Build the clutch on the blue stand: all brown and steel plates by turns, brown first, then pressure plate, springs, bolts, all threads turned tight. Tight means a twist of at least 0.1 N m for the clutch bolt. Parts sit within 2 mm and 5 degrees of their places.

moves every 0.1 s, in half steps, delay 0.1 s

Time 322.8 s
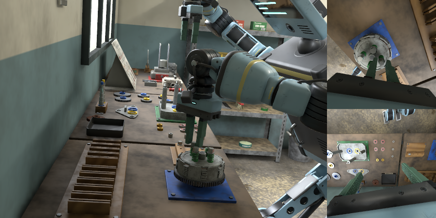C513 R525519610500600500527500404110e560499670 L526580488500600500425500566024e590538447

L500500500502390499500
L500500500501388497500
L500500500501386497500e500496500
L498500501501386497500
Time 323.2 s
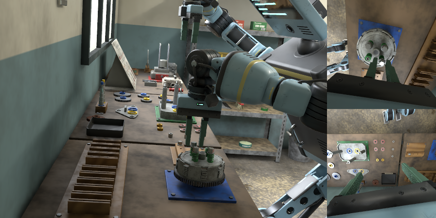C513 R525519610500600500527500404110e560499670 L526580488500600500401500489024e590538447

L500500500502386499500
L501500502502386499500e502496499
L500500500501386497500
L500498500501392497500
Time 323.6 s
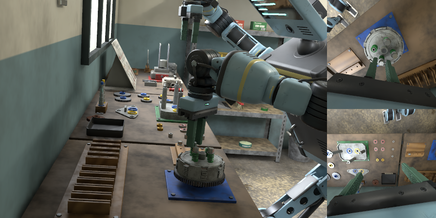C513 R525519610500600500527500404110e560499669 L526580488500600500434500425024e591537447

L500490500501418497500
L500476504500444500500
L497472528500458500500
L497476556500462500500e478482528
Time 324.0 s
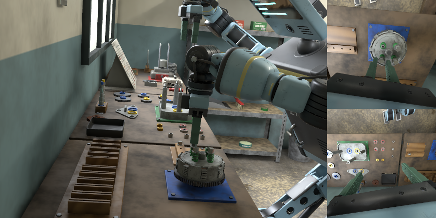C513 R525519610500600500527500404110e560499670 L526576489500600500494500400024e590536448

L496486581502462499500e467486542
L494496596502460499492e464490550
L493504600500460500500
L494506602499460498500
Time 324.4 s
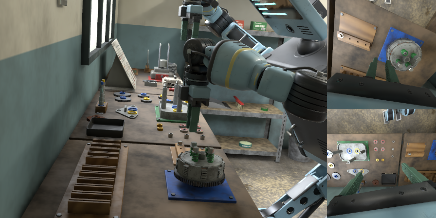C513 R525519610500600500527500404110e560499670 L525574504500600501519501402023e584533456

L494510602501462497500
L494518597502462499500
L495526588500460500500
L495534579500460500500e478510557
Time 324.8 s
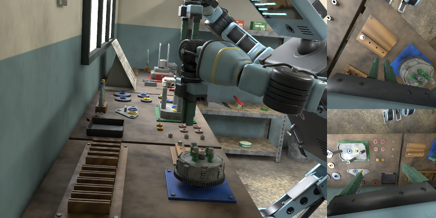C513 R525519610500600500527500404110e560499670 L523577528501600500549500413016e575534470

L494544569500460500500e481512553
L496552562500462500500
L496558557503462501500
L495558551503460501500
